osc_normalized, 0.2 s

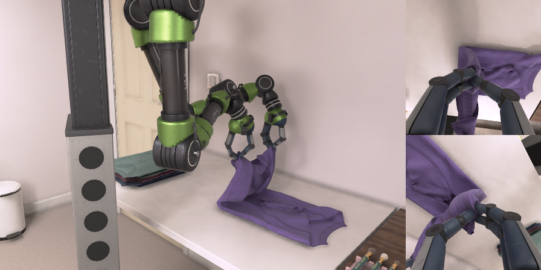R 378 27 220, -3 6 -100, -97 23 4, 0, tips 0 -7 141, 12 10 144, -12 9 144. L 561 107 220, -3 6 -100, 43 -90 -6, 0, tips 0 4 140, 12 -6 144, -12 -6 144. Base. Camera -125 -1028 590, 32 92 -25, 95 -33 1

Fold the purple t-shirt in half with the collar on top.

[0.005, -0.011, -0.002, 0.000, 0.000, 0.000, 1.00, 0.000, 0.000, 0.000, 0.000, 0.000, 0.000, 0.000, 0.000, 0.000, 0.005, -0.011, -0.002, 0.000, 0.000, 0.000, 1.00, 0.000, 0.000, 0.000, 0.000, 0.000, 0.000, 0.000, 0.000, 0.000, 0.000, 0.000, 0.000]
